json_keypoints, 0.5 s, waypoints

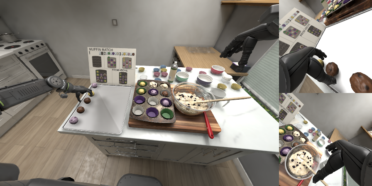R 476 -276 1292, 0 0 -100, 100 0 0, 81, tips 13 -10 103, 18 89 104, 3 90 105, -11 90 102, -24 88 86. L 533 428 962, 0 0 -100, -80 60 0, 67, tips 13 0 105, 20 -79 106, 6 -80 106, -8 -33 55, -18 -33 50. Base. Camera 134 9 1439, 71 8 -70, 11 -99 0
{"right": {"points": [476.6, -276.5, 1412.3, 426.0, -276.5, 1292.4, 526.6, -276.5, 1292.2], "thumb": [12.6, -10.4, 103.3], "index": [17.7, 89.0, 104.3], "middle": [3.3, 89.6, 105.3], "ring": [-10.5, 89.9, 102.2], "little": [-23.7, 87.8, 85.8]}, "left": {"points": [532.7, 428.3, 1081.5, 497.8, 454.4, 961.5, 567.5, 401.9, 961.5], "thumb": [12.6, 0.4, 104.8], "index": [19.8, -79.3, 105.7], "middle": [5.7, -79.7, 105.5], "ring": [-8.2, -33.2, 55.3], "little": [-17.7, -32.5, 49.9]}, "base": [0.0, 0.0, 0.000]}

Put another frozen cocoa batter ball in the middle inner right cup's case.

{"right": {"points": [476.9, -276.1, 1412.3, 426.3, -276.1, 1292.4, 526.9, -276.2, 1292.1]}, "left": {"points": [532.8, 431.2, 1060.8, 512.7, 446.2, 940.9, 552.7, 416.1, 940.8], "thumb": [12.7, -18.8, 104.8], "index": [19.8, -62.5, 105.7], "middle": [5.7, -60.2, 105.6], "ring": [-8.2, -33.3, 54.7], "little": [-17.9, -33.0, 49.4]}, "base": [0.1, -0.1, 0.000]}
